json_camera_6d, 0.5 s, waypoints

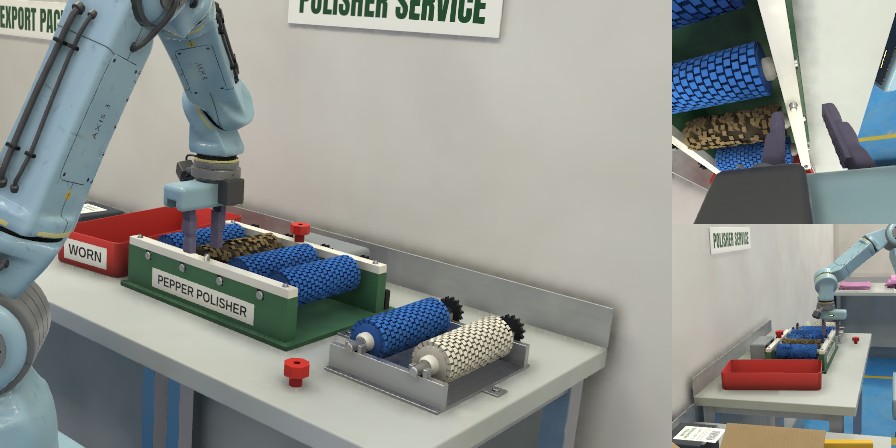R -175 22 1218, -7 97 22, -65 13 -75, 38. Camera 404, 7 -97 -22
{"arm": {"position": [-0.175, 0.022, 1.218], "rotation": [0.759, 0.196, -0.621, -0.648, 0.128, -0.751], "gripper": 0.038}}

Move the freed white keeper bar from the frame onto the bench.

{"arm": {"position": [-0.177, 0.049, 1.221], "rotation": [0.759, 0.198, -0.620, -0.647, 0.129, -0.751], "gripper": 0.038}}
